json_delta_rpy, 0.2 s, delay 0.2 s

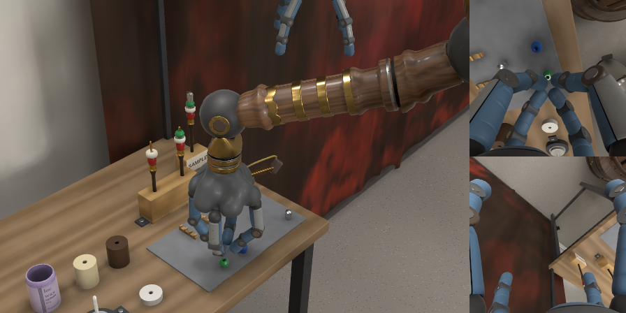R 659 -231 278, 0 0 -100, 0 100 0, 195, tips 0 -110 179, 109 0 179, 0 109 179, -109 0 179. L 439 253 57, 0 0 -100, -86 -51 0, 14, tips 0 20 176, 14 0 174, 0 -14 174, -14 1 174. Camera -237 864 852, 61 -57 -55, -68 -73 0

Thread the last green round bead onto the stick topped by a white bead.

{"left": {"grip": 0.14}}
